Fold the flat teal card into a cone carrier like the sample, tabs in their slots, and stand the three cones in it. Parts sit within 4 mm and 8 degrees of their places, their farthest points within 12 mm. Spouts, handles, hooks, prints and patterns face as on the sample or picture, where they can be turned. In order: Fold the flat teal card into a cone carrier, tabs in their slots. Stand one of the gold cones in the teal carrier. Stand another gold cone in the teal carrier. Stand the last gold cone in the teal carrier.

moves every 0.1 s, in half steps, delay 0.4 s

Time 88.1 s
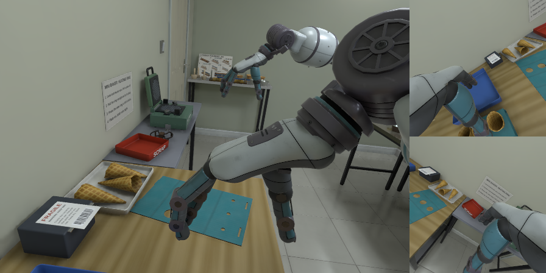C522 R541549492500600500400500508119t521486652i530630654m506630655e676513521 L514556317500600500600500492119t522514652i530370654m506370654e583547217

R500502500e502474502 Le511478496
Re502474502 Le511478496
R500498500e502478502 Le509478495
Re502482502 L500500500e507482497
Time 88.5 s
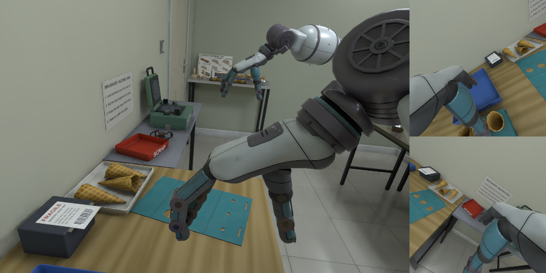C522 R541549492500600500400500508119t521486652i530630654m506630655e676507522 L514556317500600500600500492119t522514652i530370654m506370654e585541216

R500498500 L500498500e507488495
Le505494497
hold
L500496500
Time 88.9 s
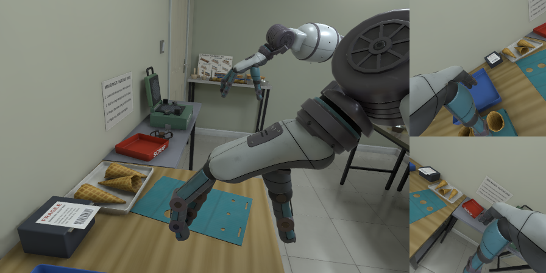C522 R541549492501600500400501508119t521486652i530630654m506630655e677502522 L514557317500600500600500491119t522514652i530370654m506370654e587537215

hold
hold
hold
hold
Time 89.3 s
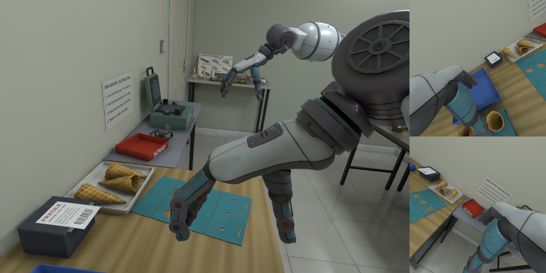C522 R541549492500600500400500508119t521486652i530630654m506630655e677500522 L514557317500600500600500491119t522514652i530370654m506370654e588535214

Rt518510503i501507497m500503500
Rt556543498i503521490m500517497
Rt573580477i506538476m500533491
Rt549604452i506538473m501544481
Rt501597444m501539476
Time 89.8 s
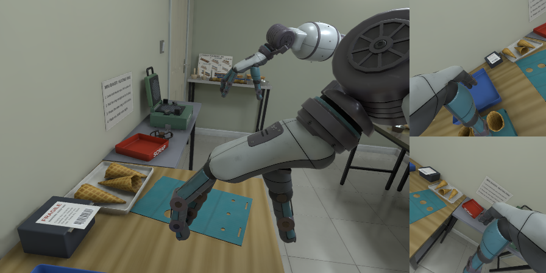C522 R541549492500600500400500508119t522487652i530630654m506630655e677500522 L514556317500600500600500492119t522514652i530370654m506370654e588535214

Rt476562463m500520485
Rt476528484i501504495m500510490
Rt485510495i500501499
Rt493504499i500500499
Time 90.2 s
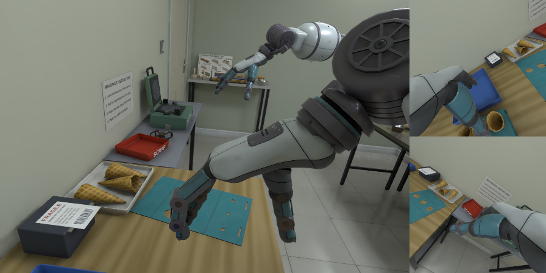C522 R541549492500600500400500508080t600564630i535663634m506665645e677500522 L514556317500600500600500492119t522514652i530370654m506370654e588535214

Rt497502499i501505494 Li499500500m500506500
Ri501503496 Li496500500m500535495
Rt499500500i501503496 Li494500499m501565470
Rt499500500 Li494500499m502561449
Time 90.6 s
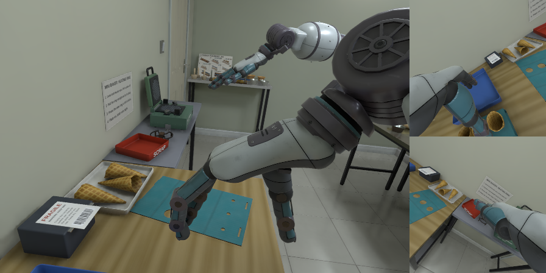C522 R541549492500600500400500508034t576626593i537673625m506688627e677500522 L514556317500600500600500492119t522514652i530370654m506370654e588535214

Ri500501499 Li496500499m503535448
hold
hold
Lm500501497
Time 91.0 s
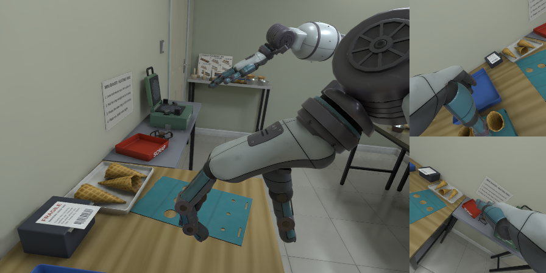C522 R541549492500600500400500508035t573628592i538676621m506689626e677500522 L514556317500600500600500492102t522514652i526371653m506411646e588535214

hold
Lm500500499
hold
hold
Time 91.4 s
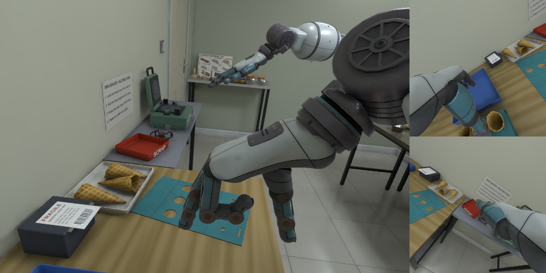C522 R541549492500600500400500508035t572628592i538677619m506689626e677500522 L514556317500600500600500492085t522514652i522371652m509445594e588535214

R500502498 L500502502i499502501
R502514488500496500500 L494508515t500496501i499512502
R504530474502490498500 L489516535t500493501i500515502
R504548458504480499500 L479528562500504498500t500491501i500514501
R506560446506470499500 L471536585498506498500t500490500i500511500e444512562
R507568436508466499500 L464544606498506498500t500490500i500511499e433512581
R509570428508464499500 L460544619498506498500t499490500i500511493e429514595
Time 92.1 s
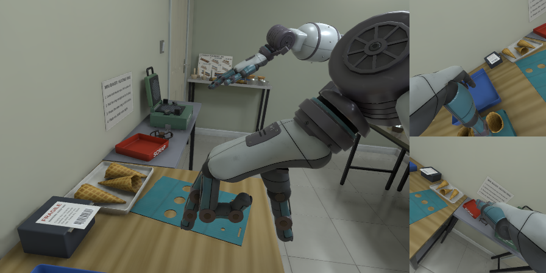C522 R541551490500600500400500506035t572628592i538677620m506689626e677501522 L513557319500600500600500492079t522511653i521379654m509446593e587535215

R511574425508462499500 L459546623500508498500t500490500i502510487e432520601
R512574423508460499500 L459544625500508498500t500490499i503509484e438520604
R512576423508462501500 L459546623500508498500t501490493i501503492e443516609
R510576423506462501500 L459544625500508498500t502488485i501503494e452516608
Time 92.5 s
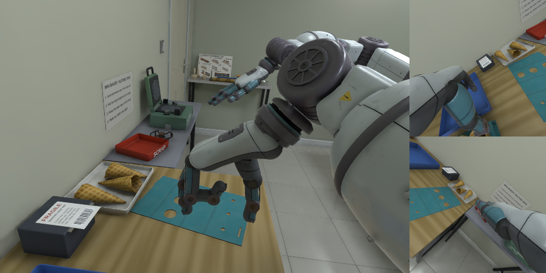C522 R543563478501600506401502485035t572628592i538677620m506689626e674501523 L507565338502600499599498488057t522498653i522396654m509446593e576538228

R511580427506462499500 L459546623500506500500t502489482e457516613
R510580431508462499500 L459546623500506500500t501496490e462518616
R509580437508462499500 L459548623502508498500t500498495i500499500e471522613
R508578445506462501500 L459550623502508498500t500499501i501502499m500500499e476520618
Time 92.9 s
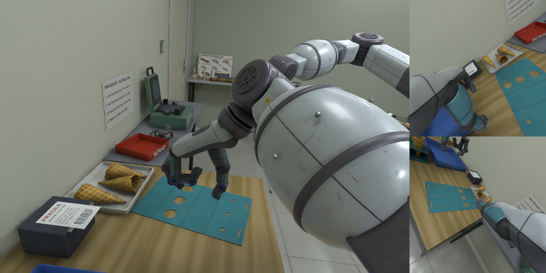C522 R545579463499599513409504459035t572628592i538677620m506689626e667498521 L499574364505600498598495482038t522485649i524406638m509446593e563541250

R507576456506462501500 L460552621500506500500t500500499i500501500m500501500e482516621
R505576468506464499500 L460558621500508500500t500500499m500501500e488518624
R503562480504474501500 L460562617500508500500t500499498m500500501e496522623
R501546490500486500500 L461566611502508498500m500499500e504524620
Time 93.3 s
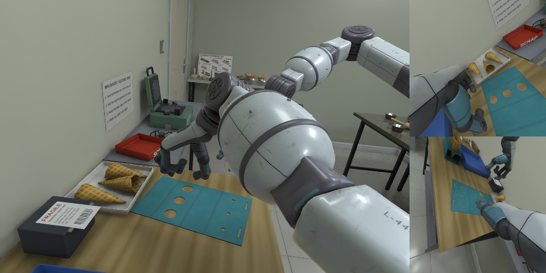C522 R547595449496598519424509436035t572628592i538677620m506689626e654493517 L490584389508600498597492477030t524477635i524408636m509446593e555545274

R501524496 L470570595502510498500e508524606
L477568573502510500500
L486560542500506500500
L491542519
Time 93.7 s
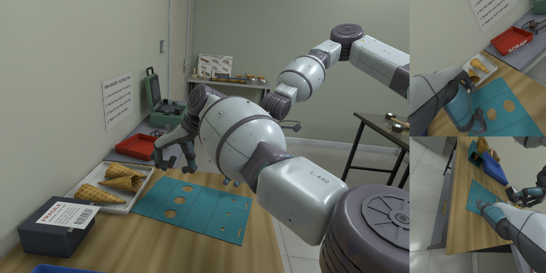C522 R548609443492597522439512422035t572628592i538677620m506689626e642493514 L482596414510599496595489472028t524476634i525409635m509446593e552548301

L495522505
L498510500502500502500
hold
hold
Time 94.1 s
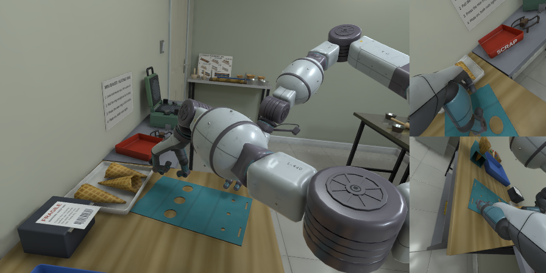C522 R548611443492597521440512421035t572628592i538677620m506689626e640494513 L478610428512599495593487467028t524475634i525409635m509445593e555554321

hold
R502508500502500500500
R502516500
R502524500500498500500
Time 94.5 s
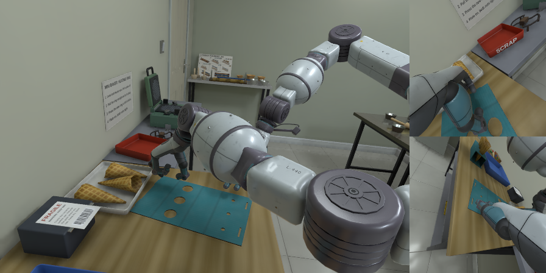C522 R548611443492597521440512421035t572628592i538677620m506689626e640494514 L478611428511599496594488467028t524475634i525409635m509445593e555555321

R502526500500498502500
R502526502
R500528502
R500534500
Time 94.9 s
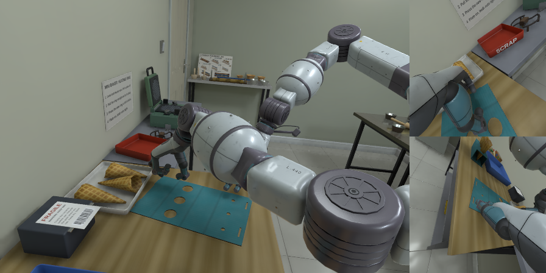C522 R548613443492597522440513421035t572628592i538677620m506689626e640494513 L478611428511599496594488467028t524475634i525409635m509445593e555555321

R500536502
R502530516502494498500i501500500
R503522533505490495500i501497503
R504516543507486493500i502495506
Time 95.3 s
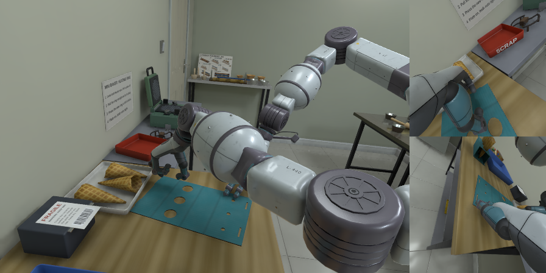C522 R548619443490597521441512420036t572628592i538678619m506690625e637496513 L478611428511599496594488467028t524475634i525409635m509445593e555555321

R505512547509484493500i502494507m502495507
R507512550509484493500m503494508
R508512552509484493500i502493508m503493509
R506512552509482493500m502491511
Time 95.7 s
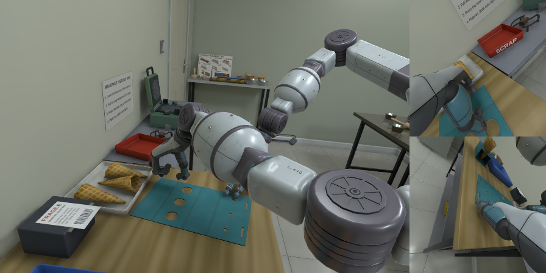C522 R548622447487598517445507417040t572628592i536682614m505695619e640499515 L478611428511599496594488467028t524475634i525409635m509445593e555555321

R505512549509482493500i502493508m502490511
R505514549511484492500m502490511
R505514547511484492500i502494507m502490510
R505516545511484494500i502494508m502490511
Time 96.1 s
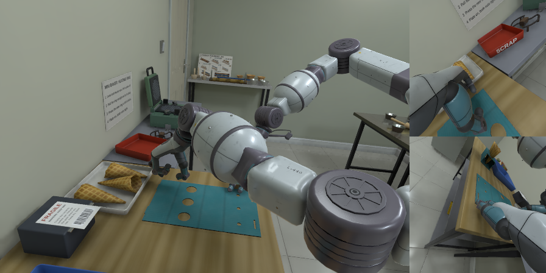C522 R549622455484597516454507411039t572628592i537681615m506694621e648506519 L478611428511599496594488467028t524475634i525409635m509445593e555555321

R504518539511488494500i502493508
R502522525513492494500i502492509m503491510
R500526514m503490511
R501526508i502491510m503489512
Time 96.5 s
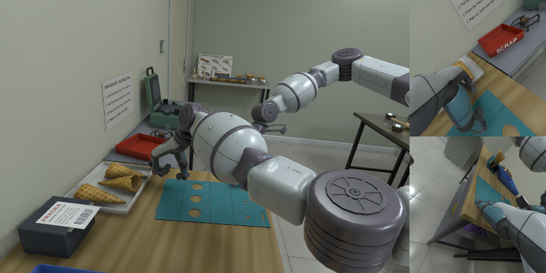C522 R550621465482597513466506406037t572628592i537679617m506691623e657516523 L478611428511599496594488467028t524475634i525409635m509445593e555555321

hold
Ri503490511m503488513
R501524506
Ri503489512m504488513
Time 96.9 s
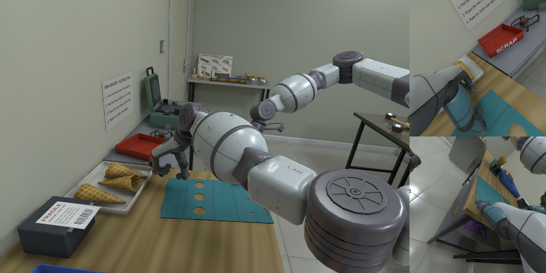C522 R550622467481598511469505405037t572628592i537679617m506691623e658518524 L478611428511599496594488467028t524475634i525409635m509445593e555555321

Rm504487513
Ri502489512m504487513 L498504502
L498516500
Rm503488513 L499528496
Ri502490510m503488513 L499534494500502498500
L499532496
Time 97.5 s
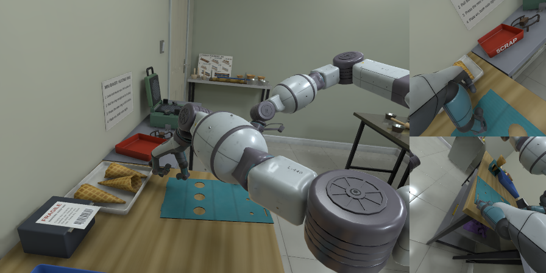C522 R550622467481598511469504405036t572628592i538678618m506690625e658518524 L478611428511599496594488467028t524475634i525409635m509445593e555555321

L498526498
Ri502489511m503489512 L500520500
Rm503489511 L498514502
Rm503490510 L497514504
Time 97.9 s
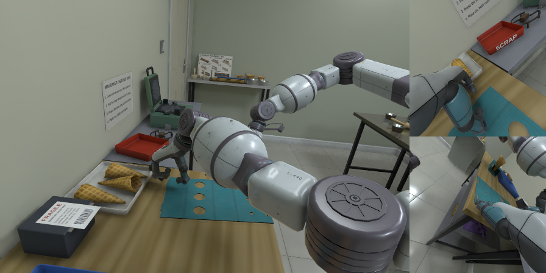C522 R550622467481598510469504405036t572628592i538678619m506690625e658518524 L478615427511599496593488466028t524475634i525409635m509445593e555557320

Li500499500
Rm504488511
hold
hold
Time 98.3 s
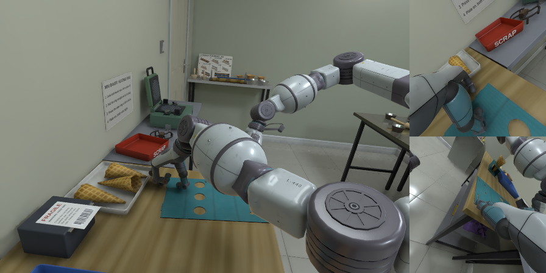C522 R550622467481598510469504405035t572628592i538677619m506690626e659519524 L479619426511599496593488466027t524475634i525410635m509445593e556559320

L508506501i499498502
Rm503488512 L516506500498498500500i499497502
L518506501e498498488
L516508502i500499501e497494493
Le501500496
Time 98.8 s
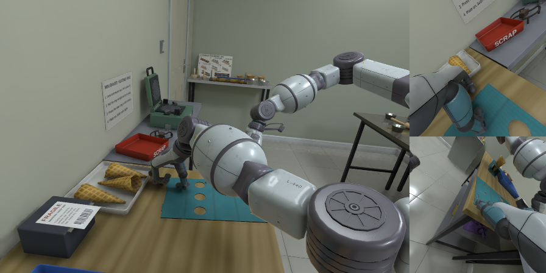C522 R550622467481598510469504405035t572628592i538677620m506689626e658518524 L478619426511599496593488466027t524475634i525410634m509445593e556560320

Ri502490510 L502506502
L500498502i500502501
L502486502i500502500
L502470502500500498500i500503500
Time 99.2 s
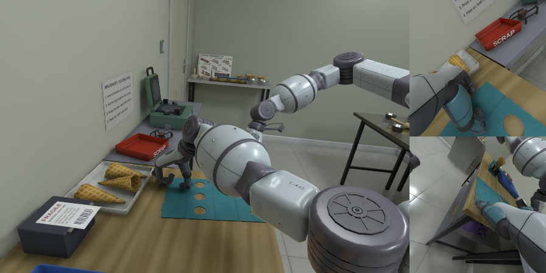C522 R550622467481598510469504405035t572628592i538677620m506689626e658518524 L482618426510599496594489467029t524475634i524406635m509445593e555559317

L504456503i501504499
L508448503e493470493
L512446504i501505498e493468493
Ri501491509m503489511 L516442504i501505498e493468491
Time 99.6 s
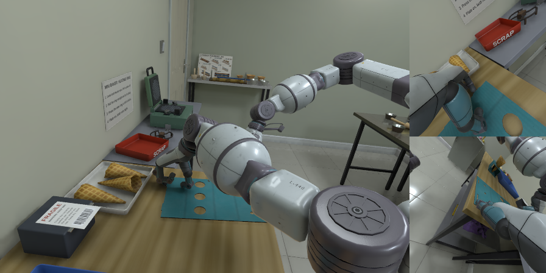C522 R550622467481598510469504405035t572628592i538677620m506689626e659519524 L482616426511599496594488467029t524475634i524405637m509445593e555558317

L520440503i501505498
Rm503490511 L526440502i501505498
Ri500492508 L530442502i501506498
Rm502491510 L534448503
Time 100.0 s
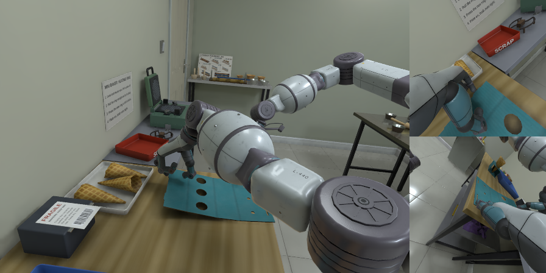C522 R550622467481598510470503405034t572628592i538676620m507688627e659519524 L484606426511599496594488467029t524475634i524406636m509445593e554554315

L538448504e496472489
Ri500493508m502491509 L544450505e496472489
Ri500493507m502490510 L546452505i501505499e498476490
L550456503e498478490
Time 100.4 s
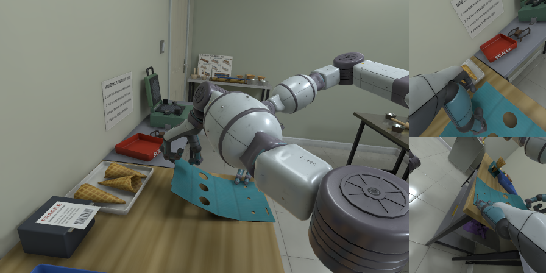C522 R550622467480598509470503405034t572628592i538676621m507689627e659519524 L490592426511599497594489467028t524475634i524407635m509445593e552547312

Ri500493507m502492508 L552458504
L556464502i500502500
L560466503i500501501
Ri500494507m502492508 L558472503i500500501
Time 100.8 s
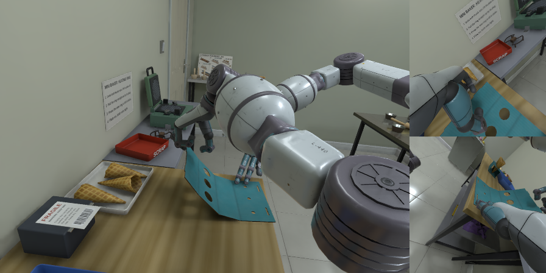C522 R550622467480598509470503405034t572628592i538676620m507689627e659519524 L499581426511599497594489467027t524475634i525410634m509445593e552542310

L552482504e499488496
L530502502
L506518503i500500499
L484528502
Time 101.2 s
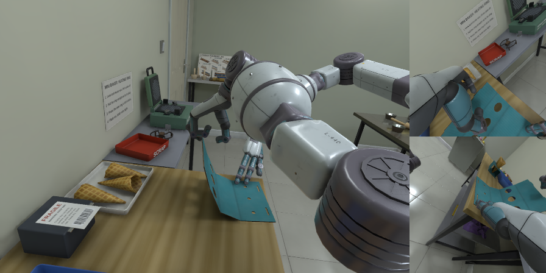C522 R550622467480598509470503405035t572628592i538677620m506689627e659519524 L510573426511599497594489467027t524475634i525411635m509445593e551540308

L469532502
L462534500i500500501
L460534500
L464532501i500500501
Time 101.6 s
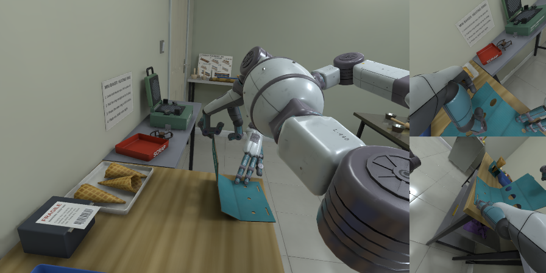C522 R550622467480598510470503405035t572628592i537677620m506689626e659519524 L517572426511599496594489467027t524475634i525410635m509445593e551539307

Ri501493507m503492508 L469532502
L477530503
L483526504i500500501
L490518502
